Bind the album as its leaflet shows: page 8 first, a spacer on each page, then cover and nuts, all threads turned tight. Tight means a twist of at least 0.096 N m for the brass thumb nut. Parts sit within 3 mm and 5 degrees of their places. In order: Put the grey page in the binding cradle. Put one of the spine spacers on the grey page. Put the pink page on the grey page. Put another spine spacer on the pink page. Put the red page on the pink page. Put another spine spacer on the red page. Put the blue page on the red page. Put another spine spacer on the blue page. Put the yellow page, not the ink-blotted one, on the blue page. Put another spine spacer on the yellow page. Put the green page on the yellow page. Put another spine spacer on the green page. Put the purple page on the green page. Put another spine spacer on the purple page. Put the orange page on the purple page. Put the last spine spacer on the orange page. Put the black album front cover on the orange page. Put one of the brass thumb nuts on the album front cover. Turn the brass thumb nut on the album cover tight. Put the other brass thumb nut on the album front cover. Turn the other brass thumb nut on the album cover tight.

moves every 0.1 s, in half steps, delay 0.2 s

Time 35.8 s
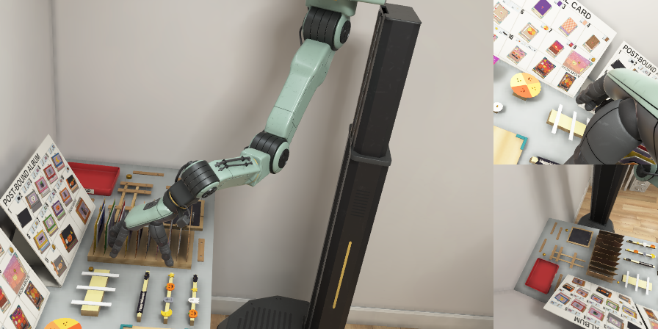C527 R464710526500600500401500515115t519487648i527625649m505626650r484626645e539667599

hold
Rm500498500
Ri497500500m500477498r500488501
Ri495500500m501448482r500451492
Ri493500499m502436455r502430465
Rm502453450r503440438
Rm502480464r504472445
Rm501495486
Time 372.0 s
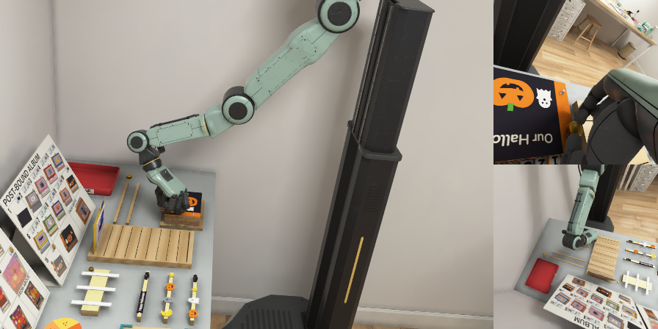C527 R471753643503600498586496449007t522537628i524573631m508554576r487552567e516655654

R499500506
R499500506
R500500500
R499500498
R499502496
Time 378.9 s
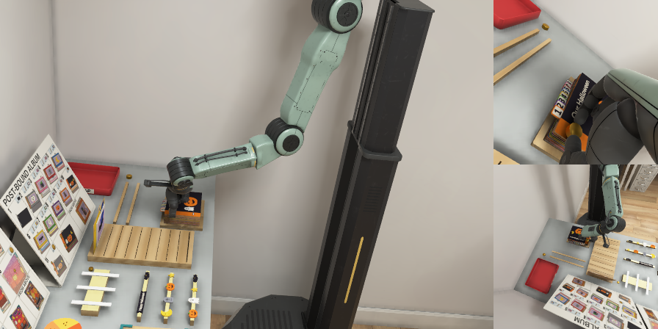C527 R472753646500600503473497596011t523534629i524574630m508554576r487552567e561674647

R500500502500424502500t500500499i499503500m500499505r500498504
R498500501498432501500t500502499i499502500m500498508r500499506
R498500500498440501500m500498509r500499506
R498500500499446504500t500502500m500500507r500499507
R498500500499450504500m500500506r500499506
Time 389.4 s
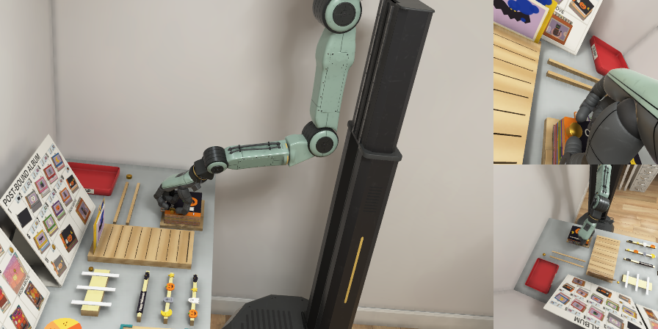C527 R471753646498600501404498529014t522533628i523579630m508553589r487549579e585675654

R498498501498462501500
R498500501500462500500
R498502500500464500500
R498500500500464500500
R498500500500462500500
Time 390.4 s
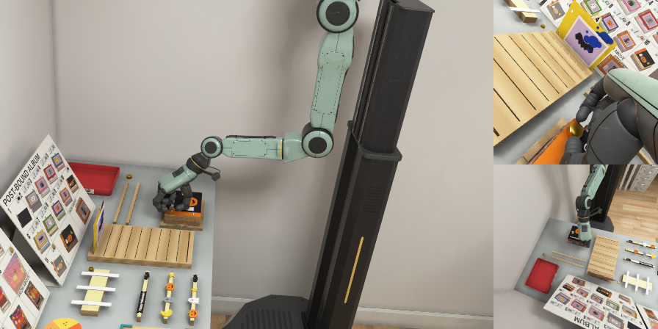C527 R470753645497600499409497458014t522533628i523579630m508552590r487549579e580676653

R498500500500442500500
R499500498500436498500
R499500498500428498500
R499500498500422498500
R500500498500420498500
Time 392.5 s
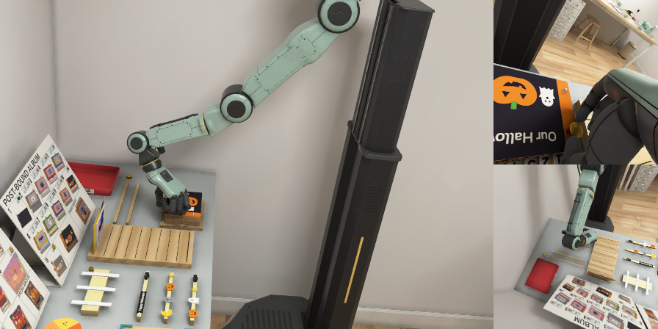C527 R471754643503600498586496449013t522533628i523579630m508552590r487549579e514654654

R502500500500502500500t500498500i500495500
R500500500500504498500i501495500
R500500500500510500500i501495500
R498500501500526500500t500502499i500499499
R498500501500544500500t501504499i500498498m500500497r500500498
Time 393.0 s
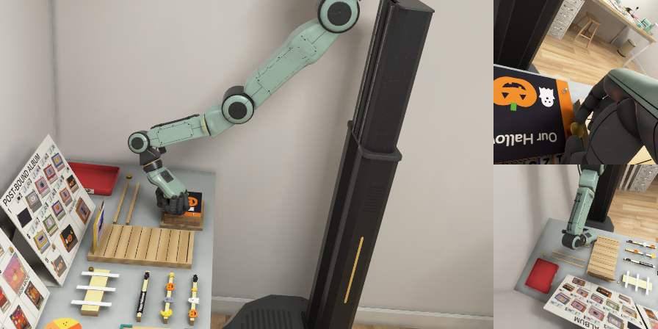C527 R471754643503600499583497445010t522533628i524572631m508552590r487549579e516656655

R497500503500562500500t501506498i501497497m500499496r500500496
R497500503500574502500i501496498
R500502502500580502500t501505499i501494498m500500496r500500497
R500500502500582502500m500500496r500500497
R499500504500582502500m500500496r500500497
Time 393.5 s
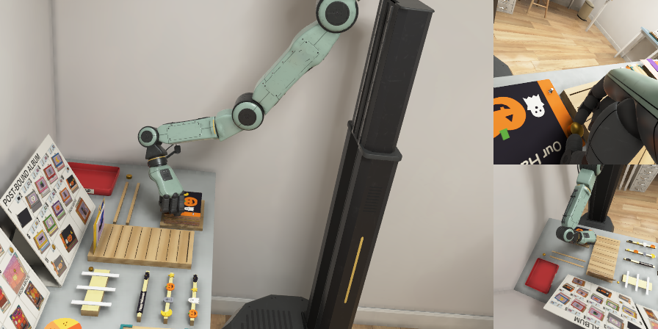C527 R470754644502600498544498410006t522537628i524573630m508552586r487549576e532665660

R501502504498582501500m500500496r500500497
R501502504500582502500m500500496r500501497
R501502504500580502500
R501502504500580502500m500501497r499501497
R501502504500578502500
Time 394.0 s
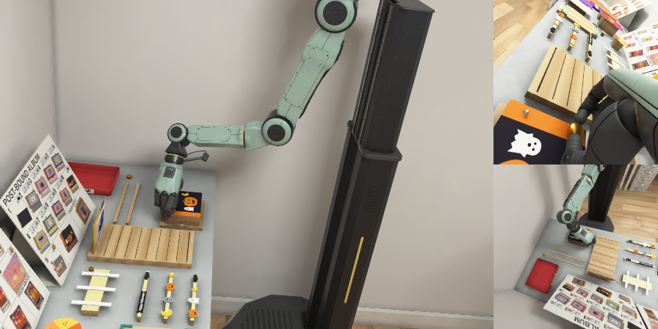C527 R470754644500600498467498406006t522537628i524572631m508552579r487550571e558674657

R503502503501570502500
R503502505501562502500m500501499r500502498
R503502503501556502500
R503502503502548500500
R501502502502542500500
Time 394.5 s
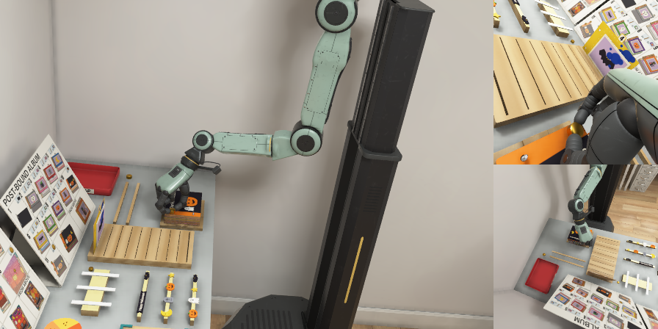C527 R470754645498600498415498447007t522537628i524573631m508554576r486551568e578676653

R501502502501540502500
R504502501500540502500
R502502500500540500500
R502502500502538500500
R504502501502536500500
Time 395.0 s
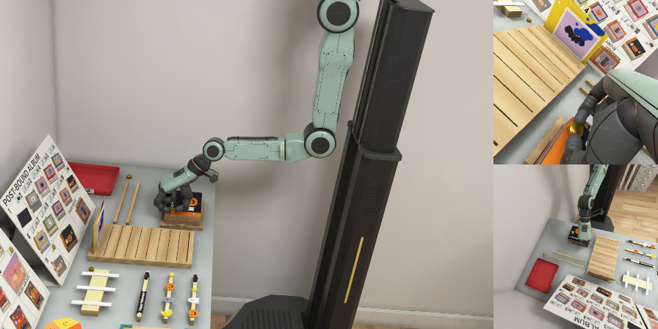C527 R471754646498600499401498486007t523537629i524572631m508554576r486552567e585675653

R502502500500536500500
R502502500500538500500
R504502501500538500500
R502502500500538500500
R502502500500540500500
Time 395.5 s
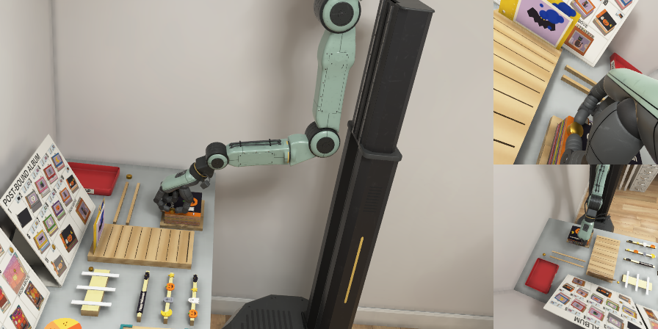C527 R471754646497600500403498525007t523537629i524572631m508554576r486552567e585675654

R502500500502544500500
R504500501502550500500
R502502499500554500500
R502502499500560498500
R502500499500568498500t499505498
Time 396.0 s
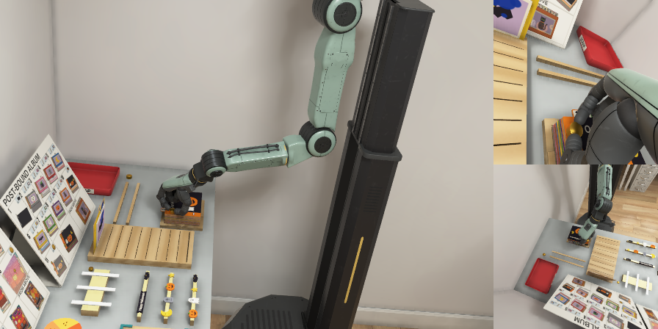C527 R472754646497600502424497565007t523537629i524572630m508554576r486552567e579676653

R502502499500574498500
R502502499500578498500
R502500499499580498500
R502500499499582498500
R502500499500576498500
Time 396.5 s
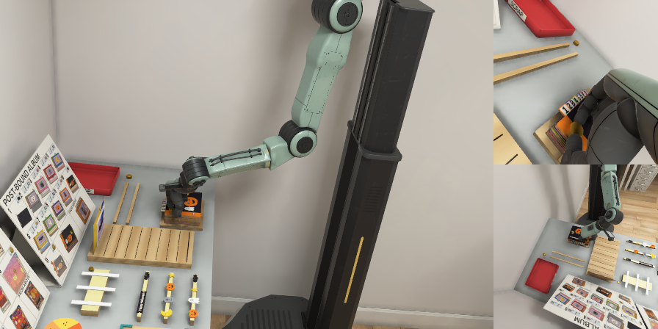C527 R472754645499600502486497599007t522537628i524572630m508554576r486552567e558674645

R500500498500562498500
R500500498500542498500
R502500500500518498500
hold
R502500500
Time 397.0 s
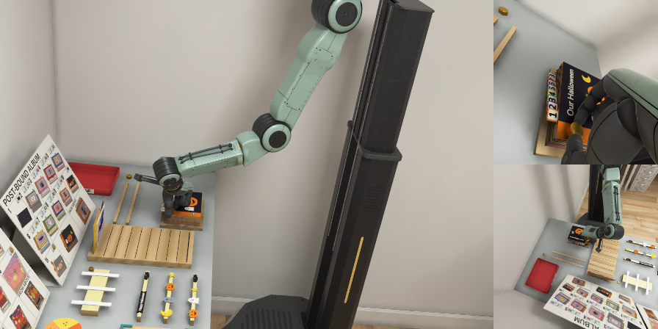C527 R472754645500600503535497594007t521537628i524572630m508554576r486552567e542669640

hold
Rt500503499i500497499
R502500500500498500500t500501500i500499500
R502498500500486500500t500499500i500501500
R501498502498468501500
R501498502498448501500t500499499i500501499
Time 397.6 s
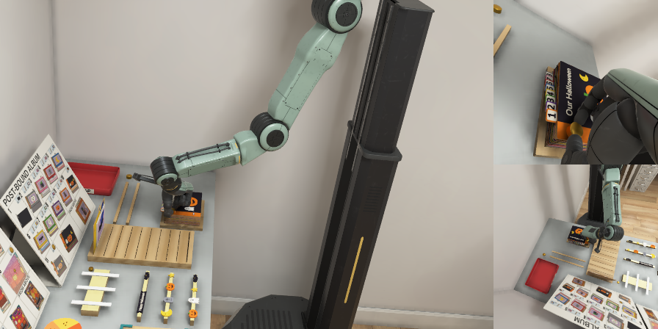C527 R472754645501600503533497594008t522536629i524573631m508554576r486552567e543669640

R500498502500430502500t500499500
R497498503500420502500t500496501i500504500
R497498503500416502500t500495501
R498498501501416502500t500498499m500499502r500499502
R498498501499420504500t500501499i499502500m500499507r500498506
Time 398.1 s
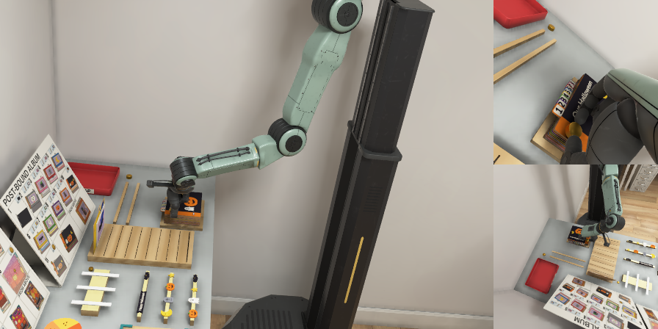C527 R472753646500600502468498595015t522532629i524577631m508554576r486552567e564675648

R498498501499426504500t500503500
R496498501499434504500m500500507r500499506
R496496501499442504500m500500507r500499506
R498496500499446504500r500499506
R498498500500452502500r500499504
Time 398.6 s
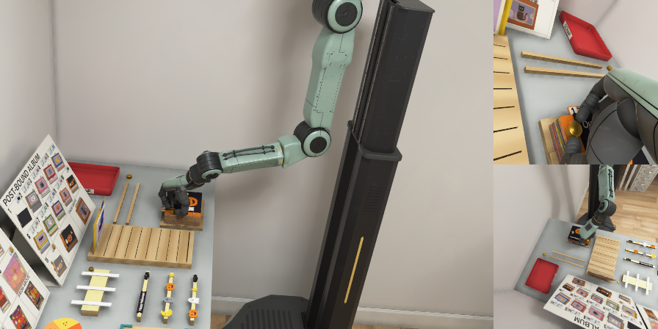C527 R472754646499600501416499555013t522533629i523579631m508553586r486550575e581676654

R496496501501458502500
R498498501500460502500m499500501
R498498500500460502500
R496498499500462502500m500500501
R498498501500462502500
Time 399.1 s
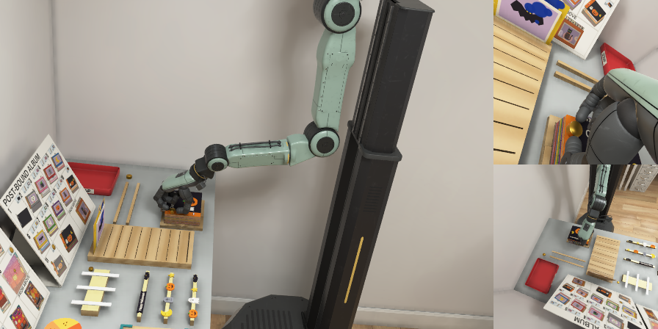C527 R471754646499600500402499520013t522534629i523579631m508553589r486549579e586675654

R498498501500464502500
R498500500500464502500
R498500500500462500500
R498500500500460500500
R498500500498458500500
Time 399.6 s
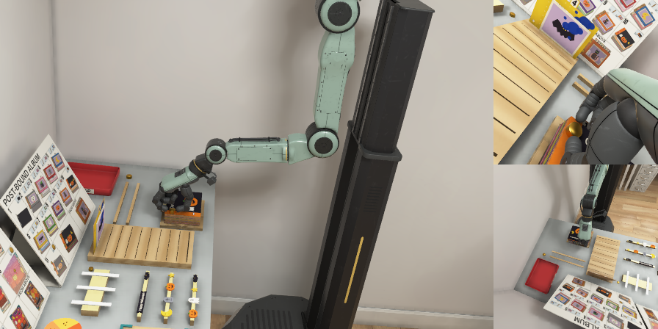C527 R471753646497600500401497483013t522534629i523579631m508552590r486549579e584675653

R500500500498458500500
R498498500500454500500
R498500500500446498500
R496500499500442500500
R499500498500436500500
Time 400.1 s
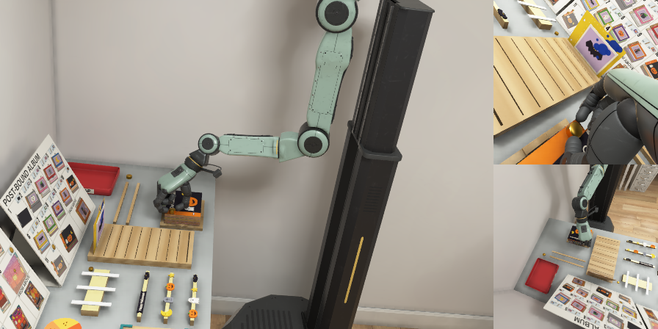C527 R471753645497600498417497444013t522534629i523579631m508552590r486549579e575676653

R499500498500426498500
R499500498500420498500
R500500498500418498500
R500500498501418496500
R500500498501418496500
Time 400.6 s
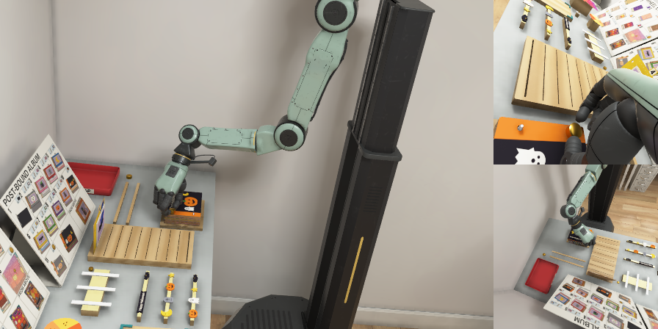C527 R470753644498600497472497404013t522534629i523579631m508552590r486549579e553673659

R500498498500418498500
R502498499500418498500
R503500497503418497500
R503500497503418497500
R502500499502428499500
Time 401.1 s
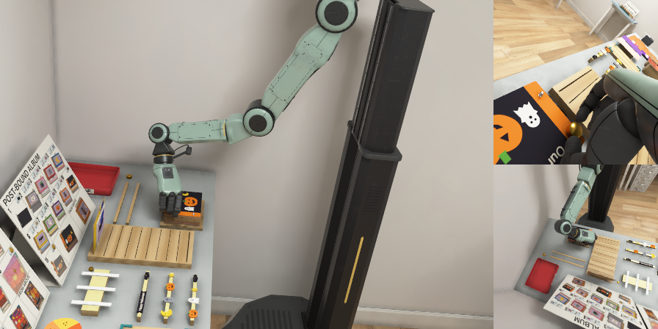C527 R471753644500600497548497413013t522534629i523579631m508552590r486549579e527662659

R502502500502442499500
R502502500502464499500
R500500500502486499500
hold
hold
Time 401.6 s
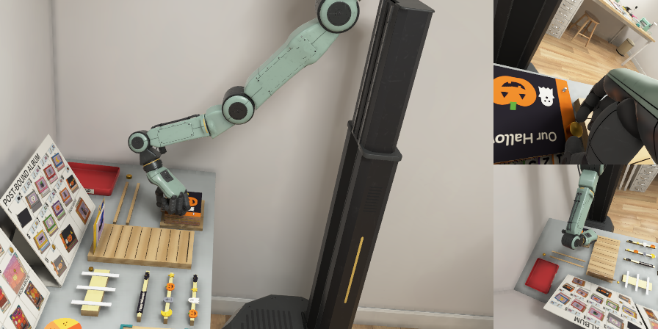C527 R471754643502600498586497449013t522534629i523579631m508552590r486549579e515655654

R502500500500502500500t500501500i500499500
Rt501504500i501496500
R500502500500502500500t501505500i501495500
R500502500500504500500t500499500i500495500
R500500500500504500500t500498499i500495500
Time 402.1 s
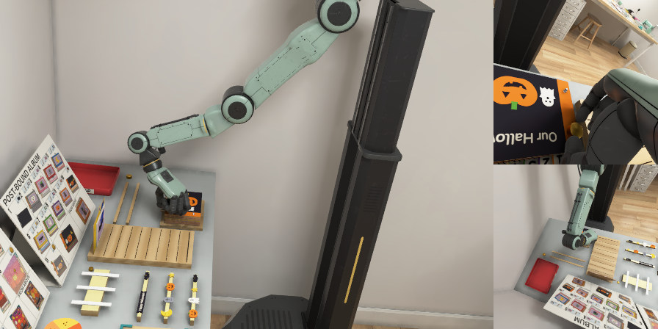C527 R471754643502600499585497448009t522536629i524576631m508552590r486549579e515655654

R502500500500508500500t500499499i500499499
R500500500500526500500t501503498i501498498m500500498r500500499
R498500501500544500500t501505498i501496497m500499496r500500496
R498500501500562500500t501506498
R498500501500574500500i501495498m500500496r500500496
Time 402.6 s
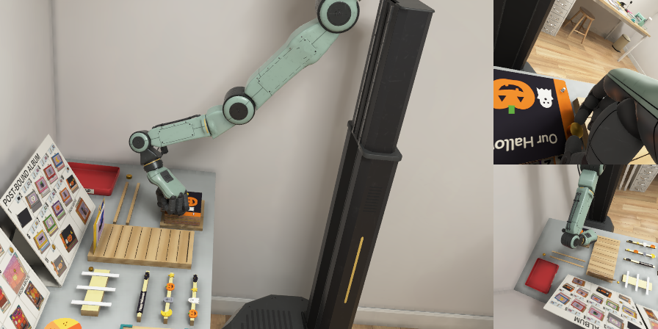C527 R471754643502600498573497432008t522536628i524573630m508552588r486549578e519658657

R499500504500580502500m500500496r500500497
R499500504500582502500m500500496r500500497
R500500502500582502500i500494498m500500496r500501497
R501500502500582502500m500500496r500501497
R501500504500582502500
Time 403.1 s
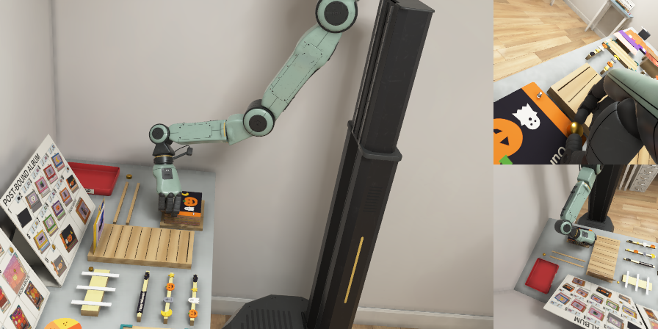C527 R470754644501600498514498401006t522537628i525573630m508552582r486549573e542669660

R501502504500582502500t501505498m500500497r500501497
R501502502500582502500
R501500502500578502500m500501498r500501498
R503500503501570502500
R503500503501562502500
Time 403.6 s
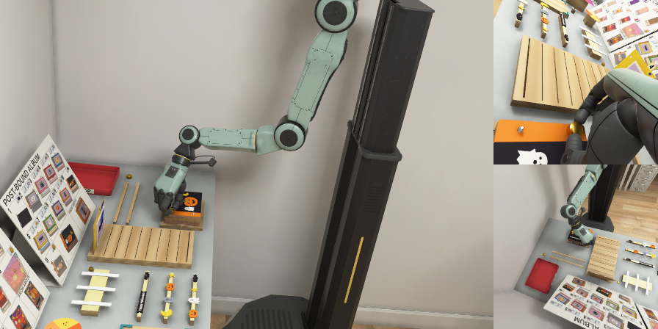C527 R470754645499600497440498420006t522537628i524573630m508552577r486550568e568675655

R501500502501556502500i501495498m500501499r500501499
R502502500501550502500
R504502501501544502500
R504500501500540500500
R502502500500540500500
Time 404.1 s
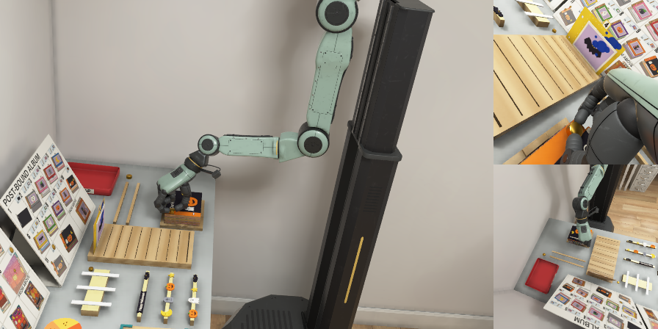C527 R470754645498600499407497463007t522537628i524573630m508554576r486552567e582676652

R502502500502540500500
R502500500502538500500
R502502499502536500500
R502502499502536500500
R502500500500536500500
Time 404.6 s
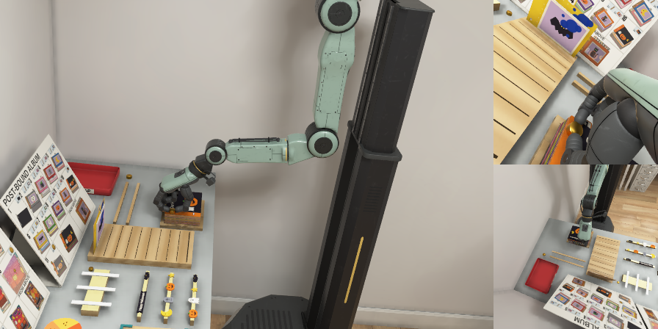C527 R471754646498600500400498500007t522537628i524573630m508554576r486552567e586675653

R502500500500538500500
R502502499502540500500
R502502499502540500500
R502500500500544500500
R502500499500550500500
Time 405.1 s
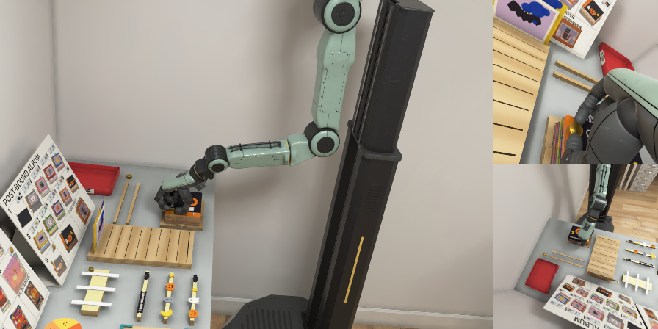C527 R471754646497600501408497540007t522537628i524573630m508554576r486552567e584675654

R502500499500554500500
R502502499500560498500
R500502498500568498500
R500500498500574498500
R500500498500578498500
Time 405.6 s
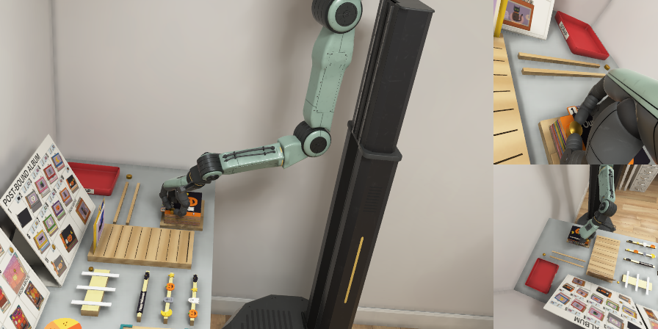C527 R472754646498600502444497583007t522537628i524573630m508554576r486552567e572676651

R501502496500582498500
R501502496499582498500
R500500498499574498500
R500500498499562496500
R500500500499544496500
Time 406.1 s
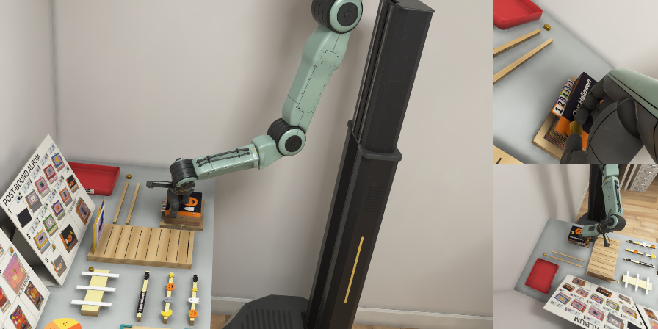C527 R473754645499600503509497600007t522537628i524573630m508554576r486552567e549671642

R500500502499520498500
hold
hold
hold
Rt500503499i500497499
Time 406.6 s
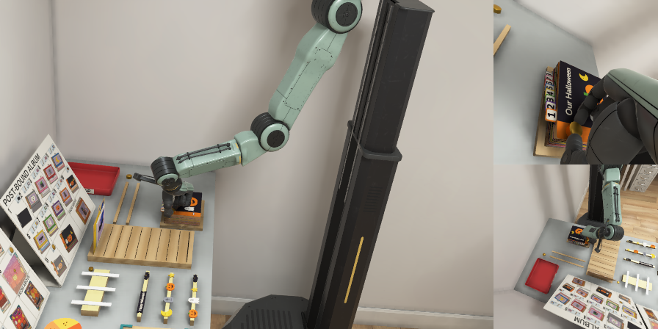C527 R473754645501600503535497594007t522537628i524572630m508554576r486552567e542669640

R500500502498494500500t500501500i500499500
R500498502498476500500t500499500i500501500
R501496502500456500500
R501498502500436500500t500499499i500501499
R499500504500424500500t500499500i500501500
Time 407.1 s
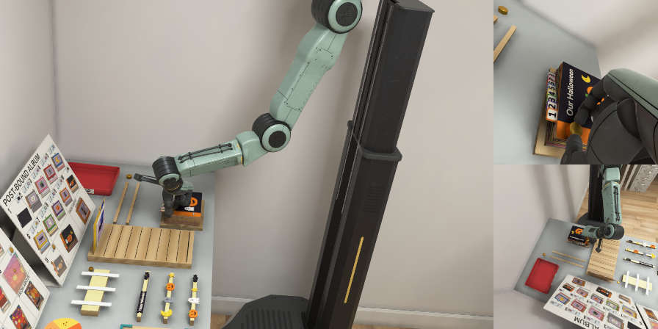C527 R473753645501600503518497598009t522536629i524574631m508554576r486552567e548671642

R499502504500418502500t500496500i500503500
R498500501498416501500t500496500
R498500501498420501500i500503500m500500501r500500501
R498500501500424502500t500501500i499503500m500499506r500498505
R498500501499430504500m500498509r500499506
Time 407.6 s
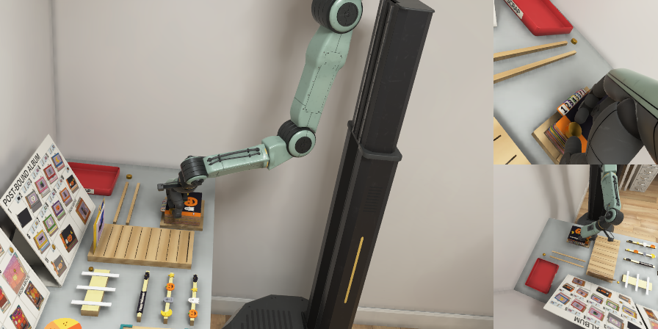C527 R472753646500600502452498587014t522532628i524576630m508554576r486552567e571675651

R498500500499440504500m500498509r500499506
R498500500500444502500m500500507r500499506
R498498500500450502500m500501505r500499506
R498498501498456501500r500498505
R498500500498458501500
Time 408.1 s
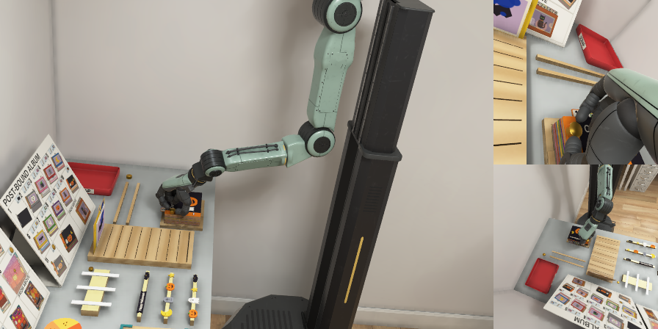C527 R472754646499600502410498545013t522533628i523579630m508552587r486550576e583676654

R498500500500460502500
R498498501500462502500
R498498501498462501500
R498500500498462501500
R498500500500464500500
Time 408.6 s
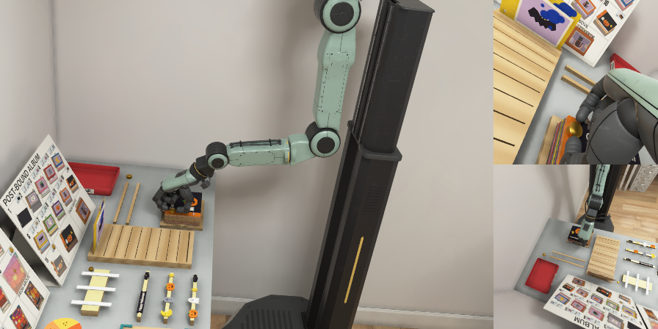C527 R471753646498600500400498507014t522533628i523579630m508553589r486548580e586675653

R498500500500464500500
R498500500500460500500
R500500500500458500500
R500500500500458500500
R498500500500454500500
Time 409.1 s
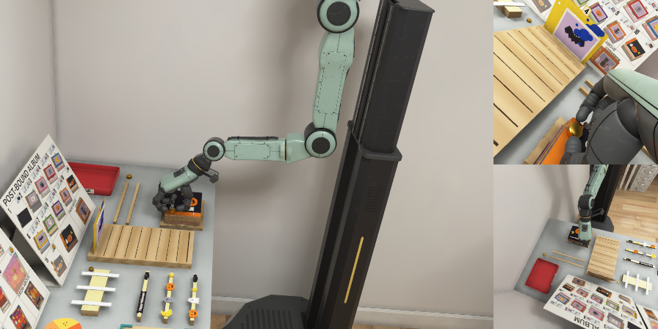C527 R471753645497600499405497470014t522533628i523579630m508553589r486548580e582676652

R498500500500448500500
R498500500498444500500
R498500500499436498500
R499500498500428498500
R499500498500422498500
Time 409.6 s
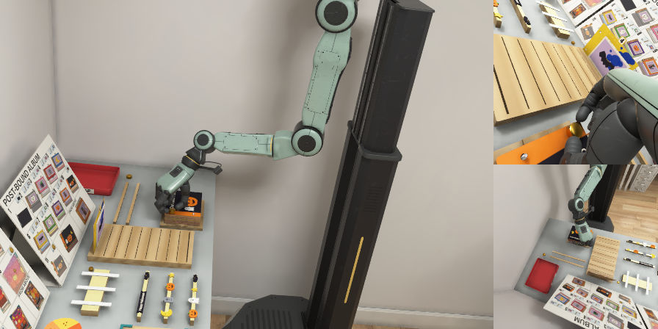C527 R471753645497600498431497428014t522533628i523579630m508553589r486548580e569675655

R500500498500420498500
R500500498500418498500
R500500498500418498500
R500500498501418496500
R503500497503418497500
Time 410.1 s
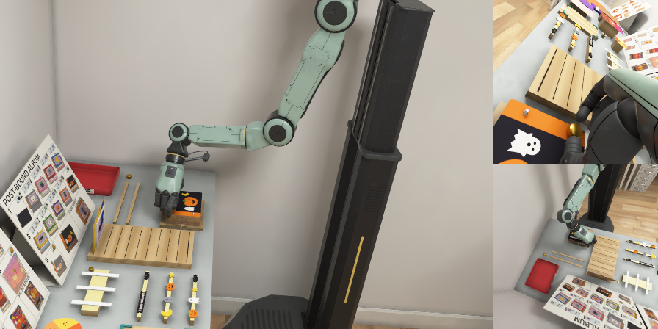C527 R470753644499600497507497400014t522533628i523579630m508553589r486548580e543670660

R503498497502418499500
R502498499502418499500
R502500499503424497500
R502502499503438497500
R502502500502458499500
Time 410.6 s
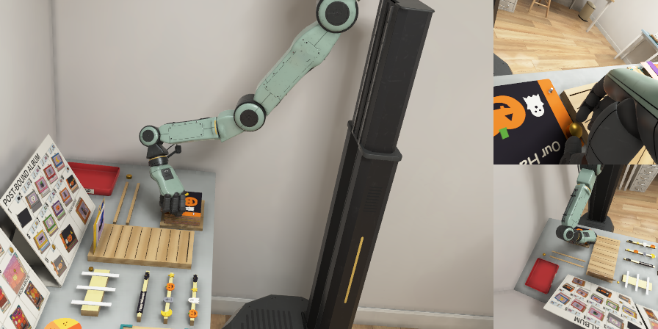C527 R471753643501600497570497429014t522533628i523579630m508553589r486548580e520658657

hold
R502500500
hold
hold
Rt500503500i500497500
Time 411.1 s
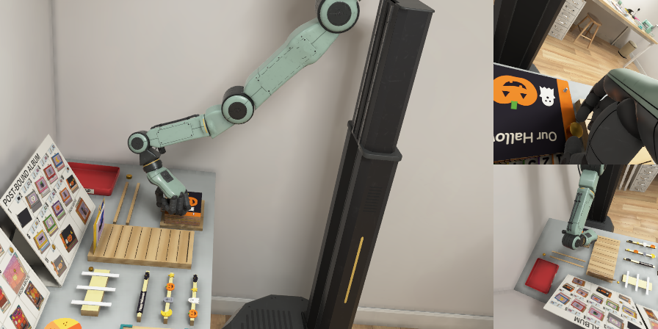C527 R471754643502600498586497448014t522533628i523579630m508553589r486548580e516655654

R498502500t500505500i501495500
R500502500500502498500
Rt500498500i501495500
R502500500500504500500i500495500
R500500500500510500500t500499499i500499499
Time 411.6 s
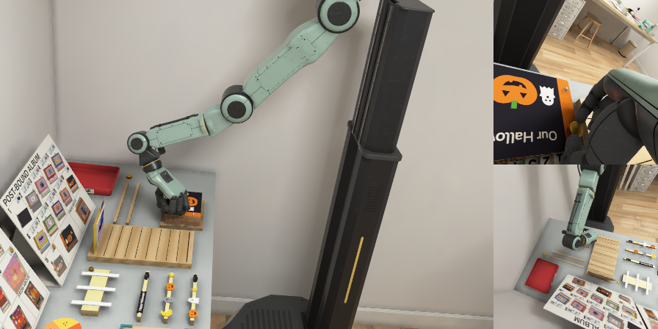C527 R471754643503600499585497447009t522536629i524574631m508553589r486548580e514654654

R500500502500526500500t500503499i500498498m500500498r500501498
R498500501500542500500t501506498i501497497m500500496r500500496
R497500503500562500500i501496498
R497500503500576502500t501505499i501495499m500500496r500500496
R500500502500580502500m500500496r500500497
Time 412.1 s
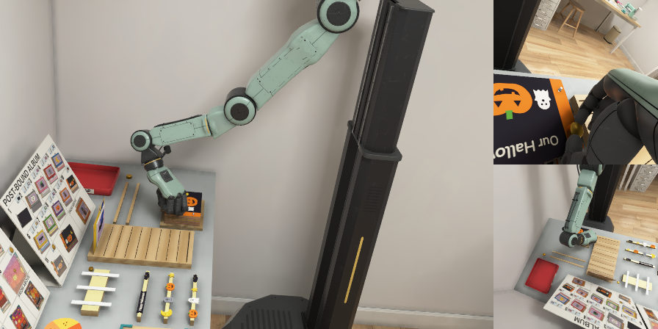C527 R471754643503600499569497428007t522536628i524573630m508553586r486548577e522660658

R500500502500582502500i501494498m500500496r500500497
R499502504498582501500t501505498m500500496r500501497
R499502504498582501500m500500496r500501497
R501502504500582502500
R501502502501582502500m500500497r500501497
